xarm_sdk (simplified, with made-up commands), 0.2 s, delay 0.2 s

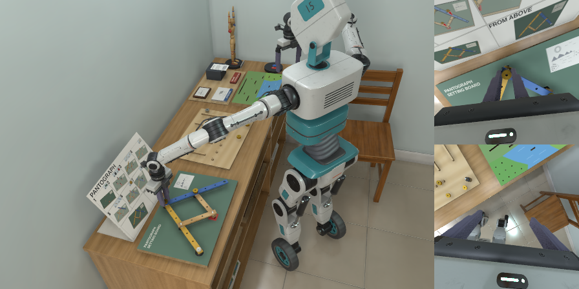R 417 -143 331, 0 0 -100, 0 -100 0, 128. L 183 779 64, 0 0 -100, 45 -89 0, 25. Base. Camera -918 1071 1344, 66 -36 -66, -53 -84 -8
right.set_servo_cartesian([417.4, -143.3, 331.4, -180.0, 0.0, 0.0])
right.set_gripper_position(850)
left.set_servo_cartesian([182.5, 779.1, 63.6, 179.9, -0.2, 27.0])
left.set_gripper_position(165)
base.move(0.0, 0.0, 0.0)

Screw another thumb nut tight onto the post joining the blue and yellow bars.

left.set_servo_cartesian([182.6, 779.1, 63.6, 179.9, -0.2, 8.5])
left.set_gripper_position(113)
